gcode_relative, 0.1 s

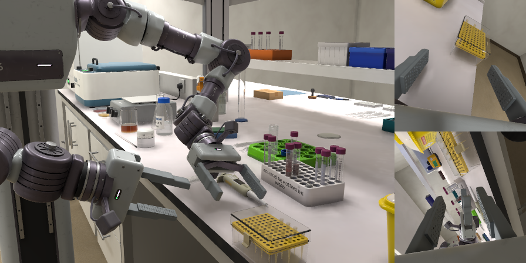R 531 217 1001, 9 94 -34, -21 -32 -93, 53. L 469 373 965, 92 3 -39, 11 -97 20, 104. Camera 1118 -28 1269, -88 42 -23, 43 90 -1

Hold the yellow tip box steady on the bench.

T1 G91 G1 X1.0 Y6.3 Z-8.9 A0.9 B-2.5 C1.0 S52.6
T2 G91 G1 X8.8 Y-4.4 Z-5.1 A2.4 B-0.8 C-1.1 S104.0
